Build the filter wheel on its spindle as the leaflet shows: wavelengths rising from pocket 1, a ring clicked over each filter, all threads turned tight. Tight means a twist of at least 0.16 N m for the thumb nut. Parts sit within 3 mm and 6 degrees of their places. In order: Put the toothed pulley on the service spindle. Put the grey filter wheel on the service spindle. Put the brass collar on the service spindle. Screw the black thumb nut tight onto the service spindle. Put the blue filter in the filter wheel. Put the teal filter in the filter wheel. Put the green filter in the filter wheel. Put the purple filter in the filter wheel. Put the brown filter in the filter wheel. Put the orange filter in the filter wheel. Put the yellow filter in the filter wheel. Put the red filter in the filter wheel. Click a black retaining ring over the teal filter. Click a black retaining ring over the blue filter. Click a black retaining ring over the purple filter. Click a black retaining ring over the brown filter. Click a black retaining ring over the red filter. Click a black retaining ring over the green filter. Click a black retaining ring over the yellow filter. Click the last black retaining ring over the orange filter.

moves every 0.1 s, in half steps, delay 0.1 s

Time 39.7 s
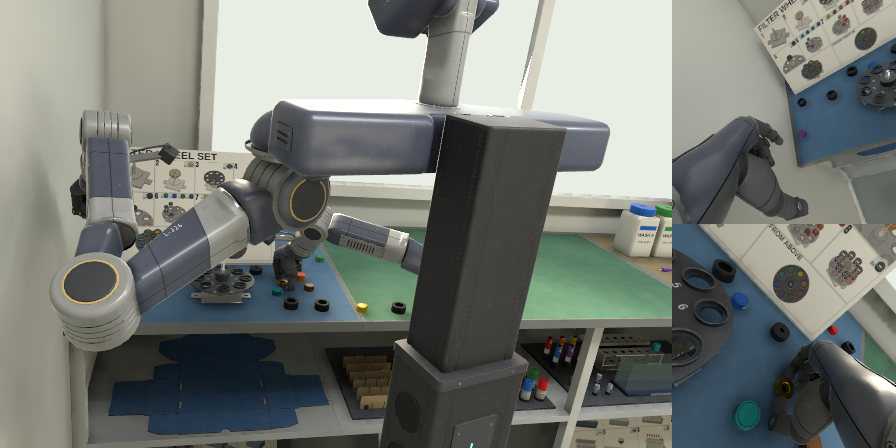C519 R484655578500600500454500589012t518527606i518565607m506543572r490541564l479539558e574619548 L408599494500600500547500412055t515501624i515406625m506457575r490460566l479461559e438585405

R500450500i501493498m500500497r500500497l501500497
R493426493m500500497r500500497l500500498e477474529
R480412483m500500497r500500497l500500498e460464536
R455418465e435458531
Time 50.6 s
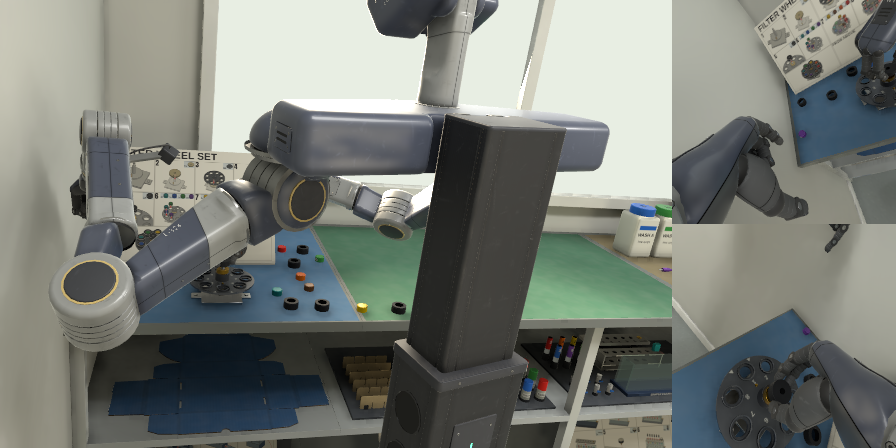C519 R450631553500600499415500447024t515526624i524564625m507565625r490542556l478541551e545595559 L408599494500600500547500412055t515501624i515406625m506457575r490460566l479461559e438585405

hold
hold
R504500499500518500500
R504500499500542500500
R504500499502568500500e524540485
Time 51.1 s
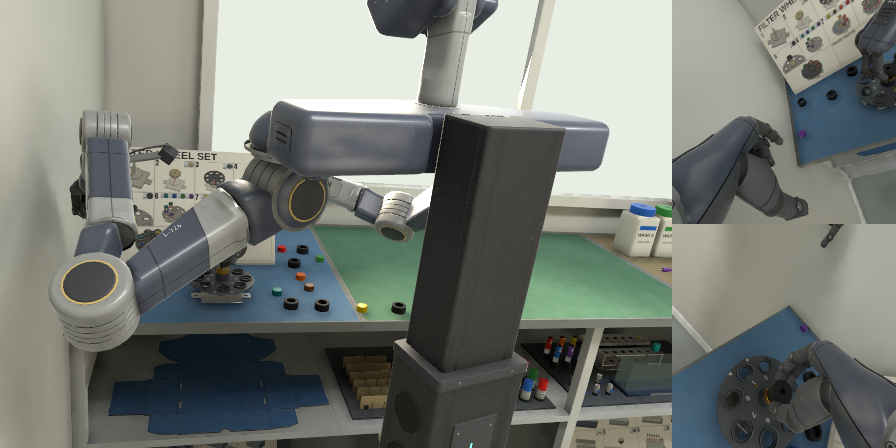C519 R450631553500600500408500460024t514526624i524564625m507566625r490542556l478541551e548597559 L408599494500600500547500412055t515501624i515406625m506457575r490460566l479461559e438585405

R504500499500588498500
R504500501500598500500t505521494m499489496r500501499
R504500501500602500500
R504500499500604500500
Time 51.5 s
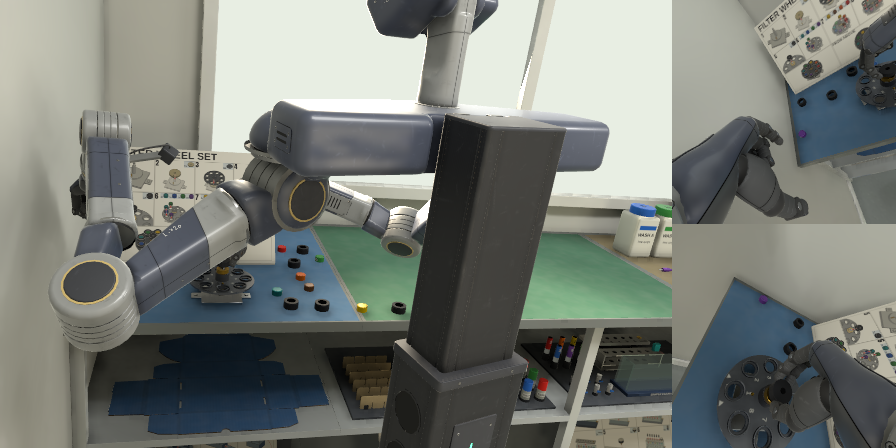C519 R450631553500600499404500528024t514526624i524564625m506566625r490543556l478541551e550605554 L408599494500600500547500412055t515501624i515406625m506457575r490460566l479461559e438585405

R504500499500606498500
R504500499500608498500
R502500498502608498500
R505500497502608498500e418462451
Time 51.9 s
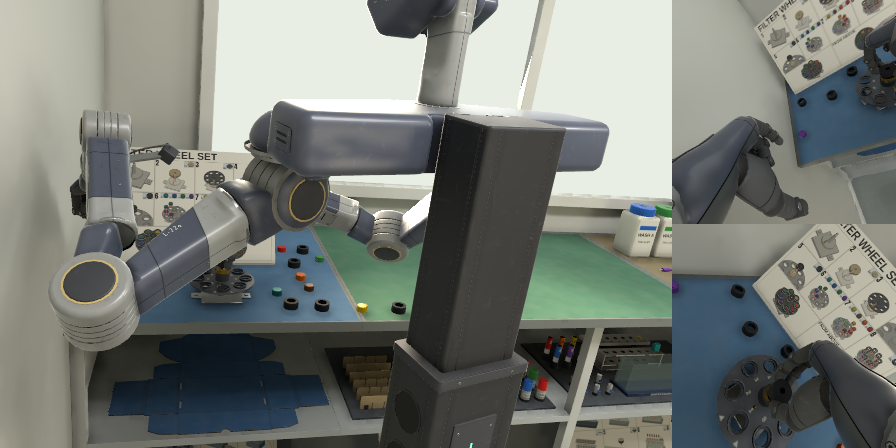C519 R450631553500600499453501588024t515526624i524564625m506565625r490543556l478541551e537603545 L408599495500600500547500412055t515501624i515406625m506457575r490460566l479461559e438585405

R505500497500608500500
R503500496500602500500
R503498496500592498500
R503498496500582498500
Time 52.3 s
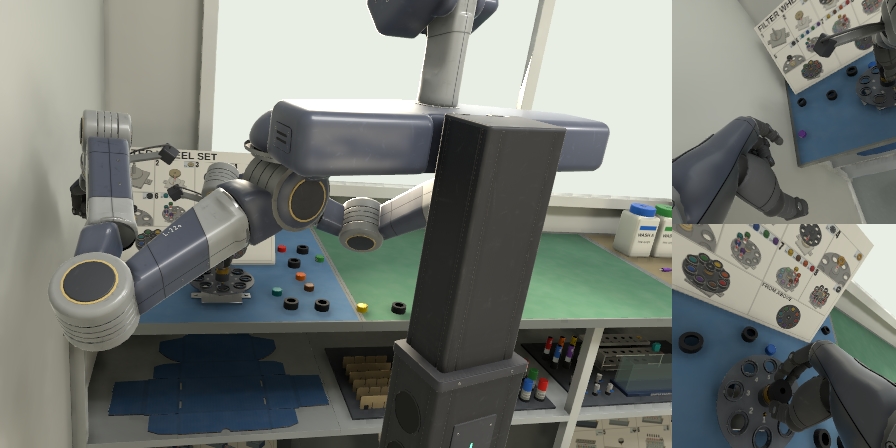C519 R450631553500600499526501597024t515526624i524564625m506565625r490543556l478541551e521592533 L408599495500600500547500412055t515501624i515406625m506457575r490460566l479461559e438585406

R503498496500570498500
R503498494500554500500
R503498494500528500500
hold
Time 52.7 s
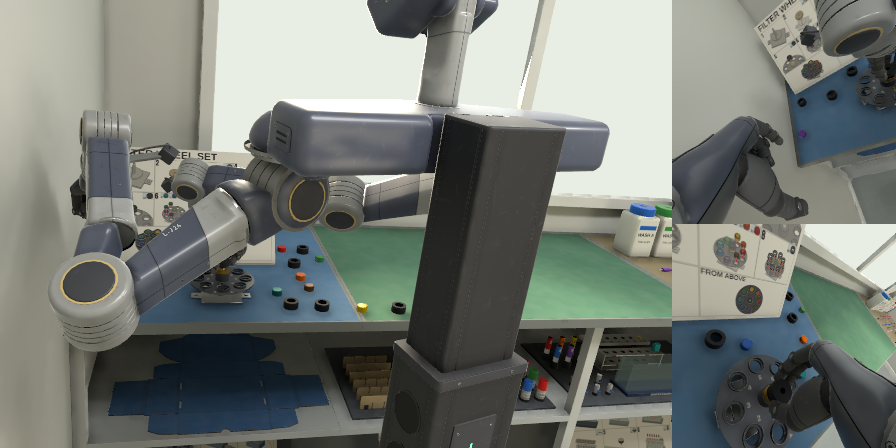C519 R451631553500600500561500579024t515526624i524564625m506566625r490543556l478541551e512579524 L408599495500600500547500412055t515501624i515406625m506457575r490460566l479461559e438585406

hold
R503498494500500502500t504520494m500490496
Rt502510498i499494499m500495499
R503500496498500500500t499500500i500501500m500501500
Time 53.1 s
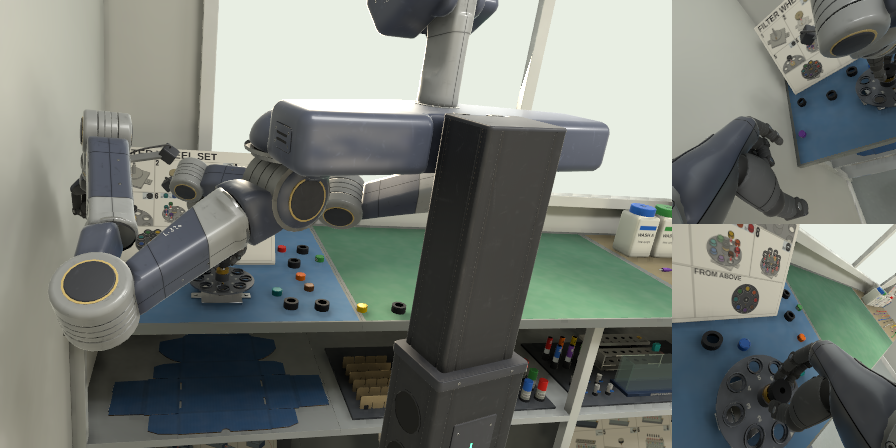C519 R451631553500600500562500579024t516526624i524565626m506566625r490543556l478541551e512579523 L408599495500600500547500412055t515501624i515406625m506457575r490460566l479461559e438585405

R503500496498500500500t500498500i500501500m500501500
R505500495t500497500i500502500m500502500
R518498491500494500500t500496500i500503500m500503500
R531498484500486500500t500494500i499508499m500507499r500499502l500499502
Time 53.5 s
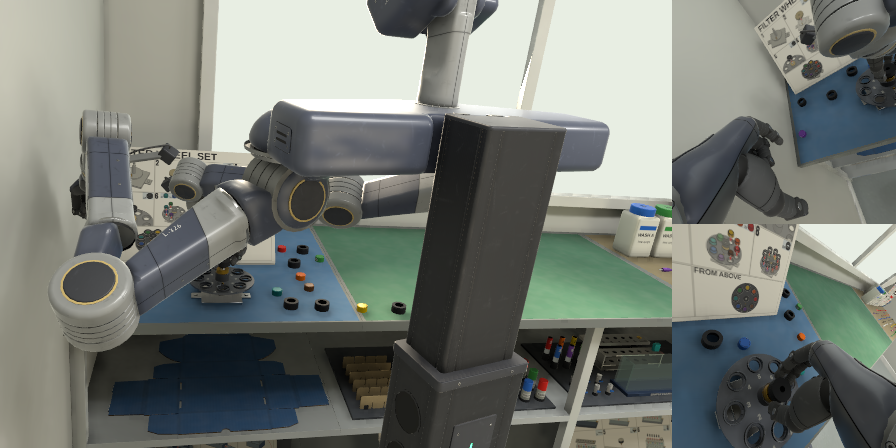C519 R451631552500600500561500580031t515523624i525569626m506569626r490543556l478541551e513582525 L408599494500600500547500412055t515501624i515406625m506457575r490460566l479461559e438585405

R533498493500480500500i499507499r500499504l501497503
R522498526500478500500m500504500r500497505l500498505
R501498549500478500500t500499500i500501500r500499506
R465500541500478500500i500499500l500500502
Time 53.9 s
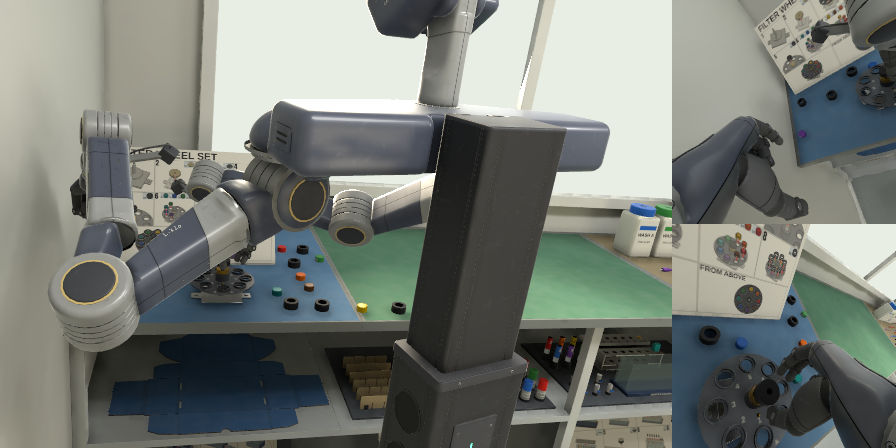C519 R455631556500600500547500588046t512514624i524576625m506575625r490540561l478539556e519591532 L408599494500600500547500412055t515501624i515406625m506457575r490460566l479461559e438585405

R438500521500480500500t504505500r500501503l501500502
R442498483502480502500t510511500r500500502
R467498449500478502500t506509500r500500502l501500502
R506498444500480502500t501502500l500500502
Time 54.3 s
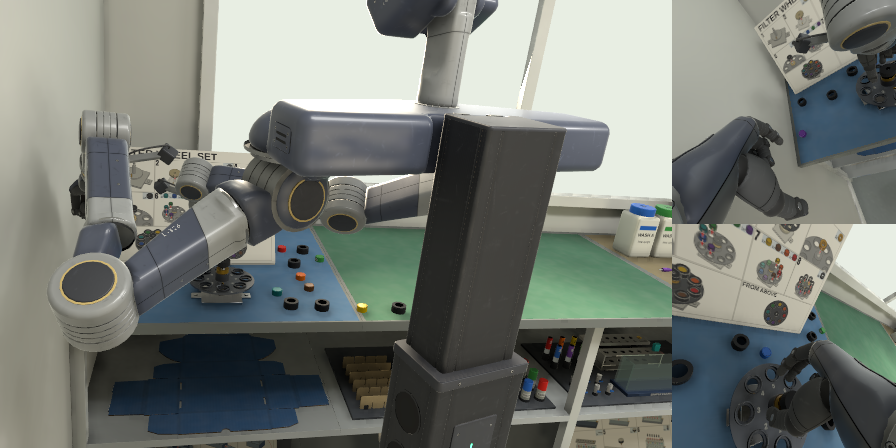C519 R444631553500600499532500595040t516520624i524575625m506575626r490541565l479539558e514584526 L407600495500600500547500412055t515501624i515406625m506457575r490460566l479461559e438585406

R540496460502484500500t499499500e538554530
R561500473500484500500m499495499
R565500500498482500500m499489498
R556500529498480498500i498492500m500490498
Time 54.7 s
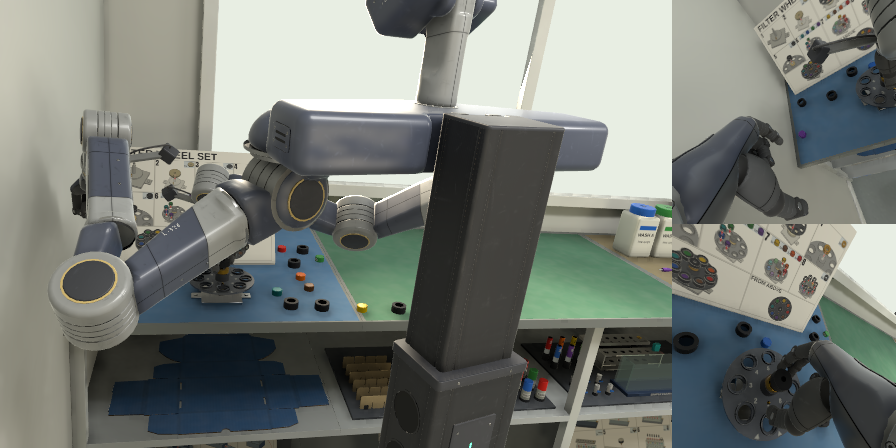C519 R454631550500600500519500598044t516519624i525580626m506576626r490541566l478539560e525597535 L408599495500600500547500412055t515501624i515406625m506457575r490460566l479461559e438585406

R516500553500478500500i498492499m500498499
R471500556500478500500i500498500m500501500
R439500527500478500500i500501500
R431498490500478500500
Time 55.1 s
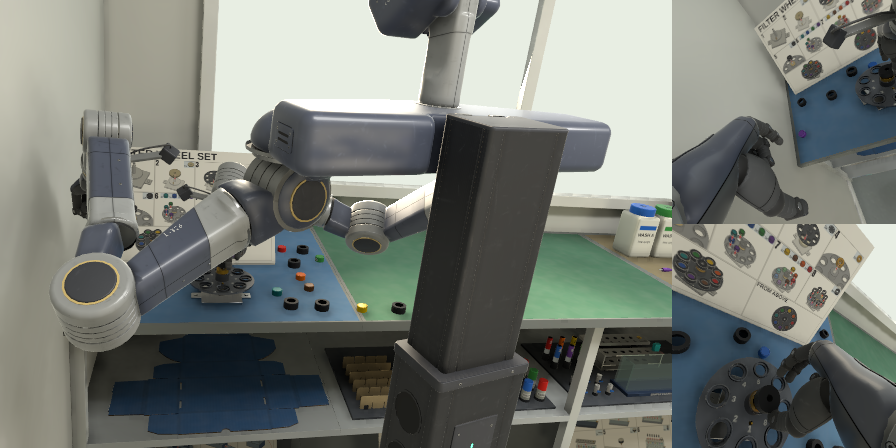C519 R453631558501600500504500600046t508513624i524574625m506574625r490541566l478539560e528598540 L408599494500600500547500412055t515501624i515406625m506457575r490460566l479461559e438585405

R454498455502478502500t511510500i500501500
R497498439500478502500t507509500
R546498452500476502500t501502500
R575498487500476502500e563550538
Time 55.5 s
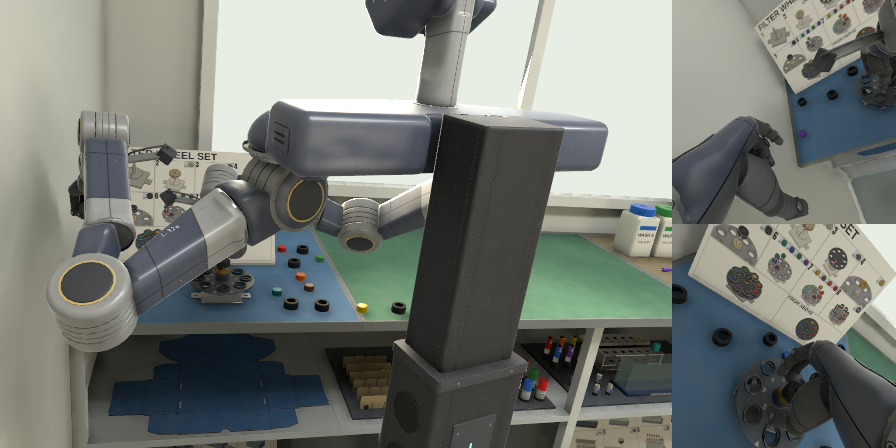C519 R447631548499600500484500599043t517520624i524575625m508582626r490541566l478539560e528599538 L407600494500600500547500412055t515501624i515406625m506457575r490460566l479461559e438585406

R573502525500478498500e566536544
R545502549498478498500t499499500m499489498
R492500553498478500500i498493500m500497500
R450500537500478500500i500498500m500500501
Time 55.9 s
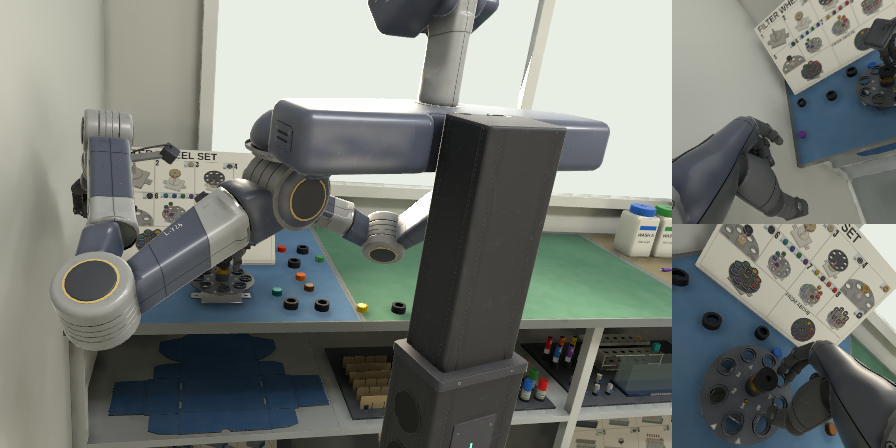C519 R455631557500600499467500594040t515519624i524575625m506573625r490541566l478539560e538603546 L408599494500600500547500412055t515501624i515406625m506457575r490460566l479461559e438585405

R432500496500478500500m500501500
R441498459500478500500i500501500m500501500
R477496438502478502500t511509501
R523498445502478502500t507508500
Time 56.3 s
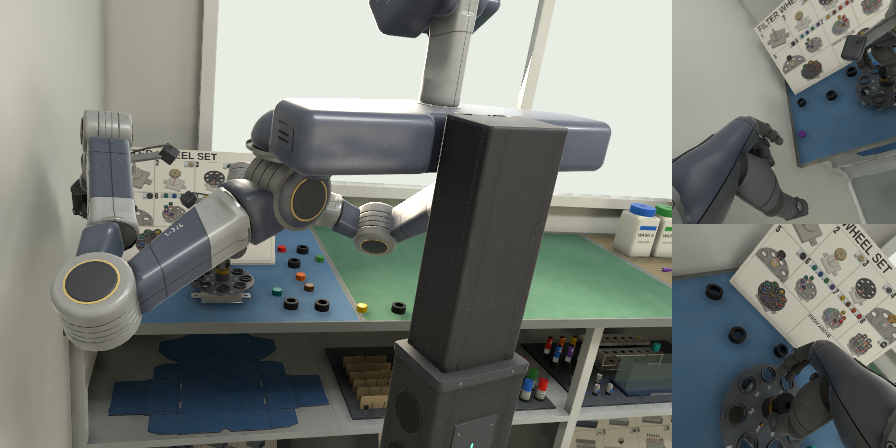C519 R445631551501600500451501587042t514517624i524575625m506575625r490541566l478539560e533600543 L407599494500600500547500412055t515501624i515406625m506457575r490460566l479461559e438585405

R560500477500478502500t501502500e555538523
R574498517500478502500
R555500553500478498500t499499500m498493499
R519502564498478498500t499499500i498493499m498489498
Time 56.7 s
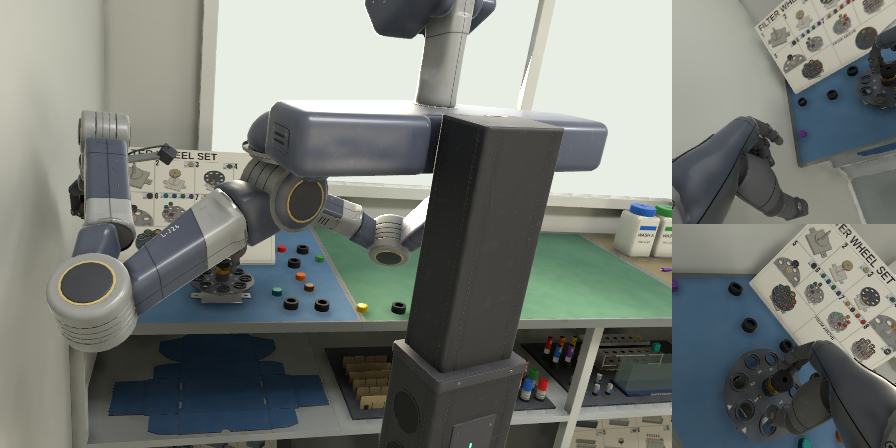C519 R456631553500600500437499577044t516520624i525581626m507577626r490541566l478539560e546607549 L407599495500600500547500412055t515501624i515406625m506457575r490460566l479461559e438585405

R471500544498478500500i499492499m500497499
R437498513500480500500i500498500
R438498468500482500500m500501500
R463498438500486500500i500501500
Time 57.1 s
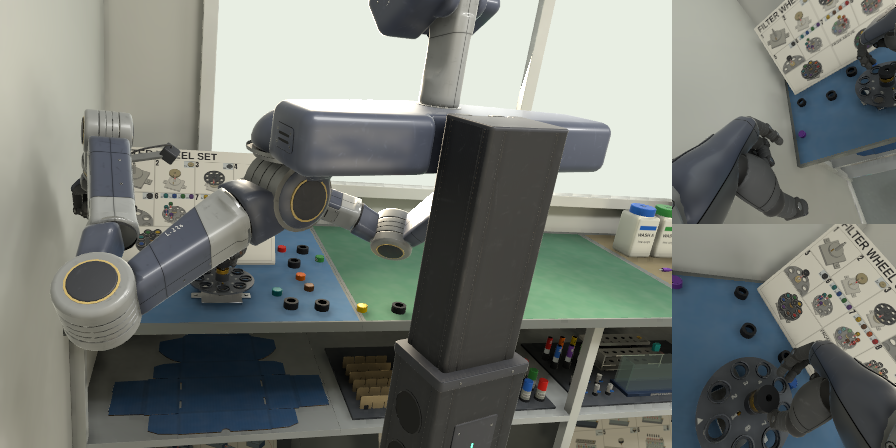C519 R447631557501600500426501567048t505511624i524574625m506574625r490541566l478539560e541603550 L408599495500600500547500412055t515501624i515406625m506457575r490460566l479461559e438585406

R500498431t511509501
R539498453502498502500t508510500e524520500
R563500495t502503500
R564500534t499500500
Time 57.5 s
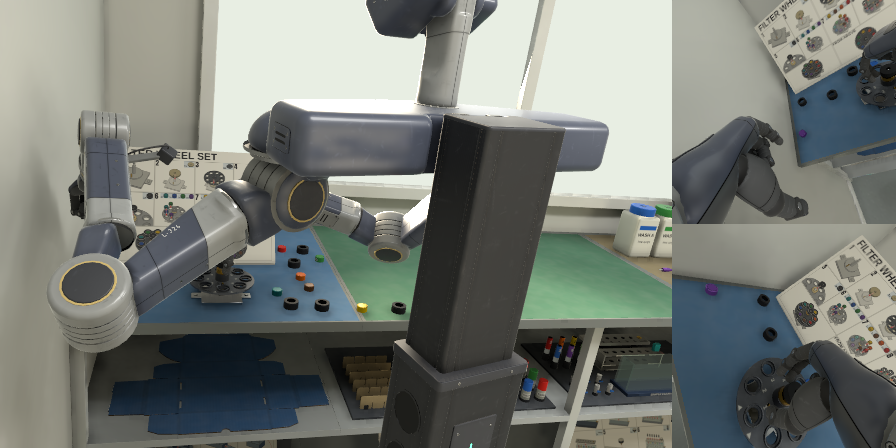C519 R451631547499600500422499563043t517520624i524575625m508582626r490541566l478539560e545606549 L407599494500600500547500412055t515501624i515406625m506457575r490460566l479461559e438585405

R541502565
R510502568m499487498
R467500542i498492500m500496500
R444498512t500499500i500498500
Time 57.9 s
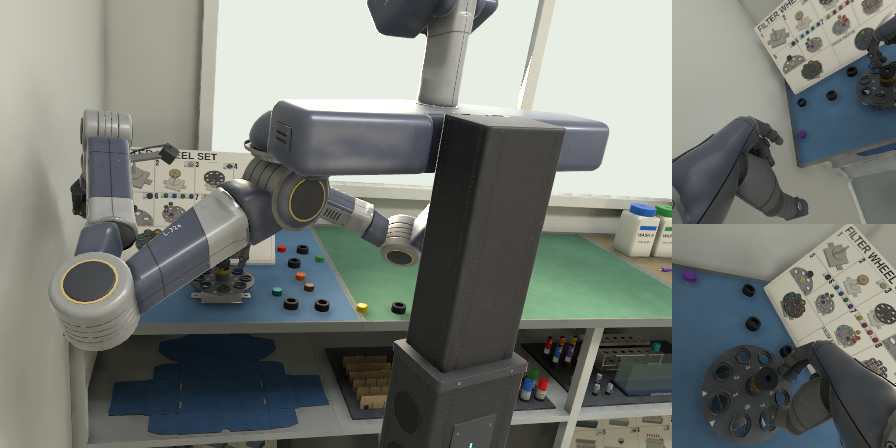C519 R453631559500600500423500564040t515519625i524575625m506574625r490541566l478539560e547606551 L408599495500600500547500412055t515501624i515406625m506457575r490460566l479461559e438585406

R458498498m500501500
Rm500501500
Rt506506500
Rt508508500
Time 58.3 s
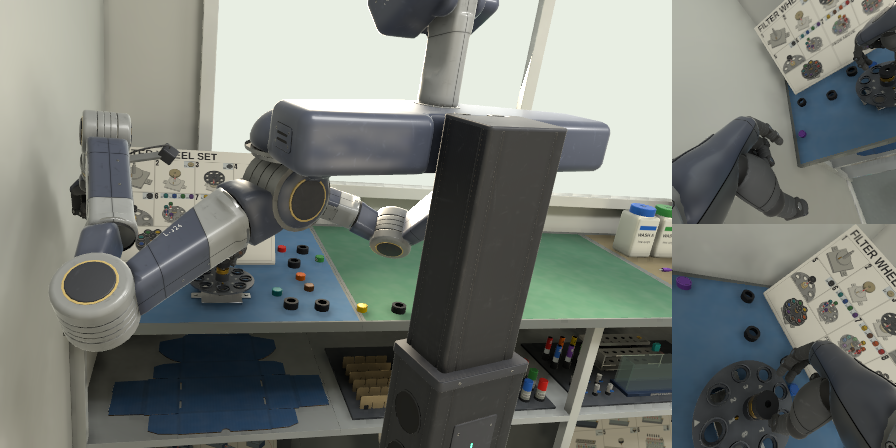C519 R448631560501600500423501564047t509513624i524574625m506574625r490541566l478539560e543603551 L408599495500600500547500412055t515501624i515406625m506457575r490460566l479461559e438585406

R496498489t509509500
R482498461t509510499
R476498434t511511499
R501498427t516514500e492506487
